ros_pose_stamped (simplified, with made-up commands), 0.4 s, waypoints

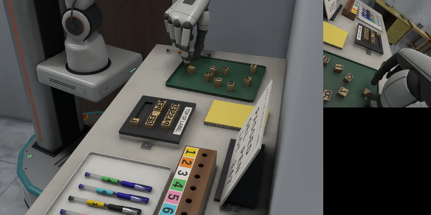R 508 -23 61, -1 -5 -100, -13 -99 5, 8, tips 29 44 177, 30 88 178, 7 57 90, -14 54 83, -30 54 78. Camera 1029 -981 598, -46 70 -55, 84 54 -2
pose: {position: {x: 0.5079, y: -0.0228, z: 0.0609}, orientation: {x: 0.998, y: -0.066, z: -0.001, w: 0.024}}
gripper: {position: 0.0075}
thumb: {thumb_x: 0.0289, thumb_y: 0.0436, thumb_z: 0.1770}
index: {index_x: 0.0302, index_y: 0.0877, index_z: 0.1776}
middle: {middle_x: 0.0073, middle_y: 0.0570, middle_z: 0.0905}
ring: {ring_x: -0.0141, ring_y: 0.0535, ring_z: 0.0834}
little: {little_x: -0.0303, little_y: 0.0535, little_z: 0.0777}

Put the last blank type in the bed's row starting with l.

pose: {position: {x: 0.5069, y: -0.0219, z: 0.0313}, orientation: {x: 0.998, y: -0.066, z: -0.008, w: 0.022}}
gripper: {position: 0.0076}
thumb: {thumb_x: 0.0287, thumb_y: 0.0435, thumb_z: 0.1770}
middle: {middle_x: 0.0074, middle_y: 0.0571, middle_z: 0.0904}
ring: {ring_x: -0.0144, ring_y: 0.0536, ring_z: 0.0833}
little: {little_x: -0.0296, little_y: 0.0536, little_z: 0.0777}
